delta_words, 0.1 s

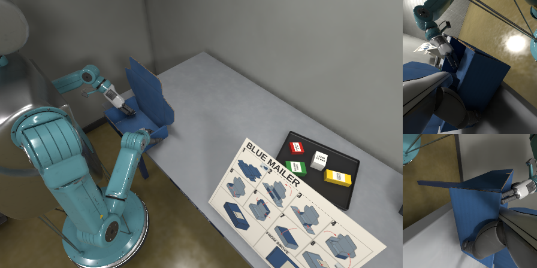R -175 821 617, 63 68 37, -65 19 74, 4, tips 13 39 123, 21 59 124, 4 57 124. L -339 816 787, 32 90 30, -68 0 73, 25, tips 15 -31 124, 21 -72 125, 4 -70 124. Base. Camera 1622, 1 79 62, 100 -1 0

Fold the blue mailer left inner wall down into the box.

R right 1 down 11 near 2 tipright 1 close 4t505523490i499489496m500495498 L right 1 near 1 tipaway 0 close 2t500497499i500499500m500499500 B500500500
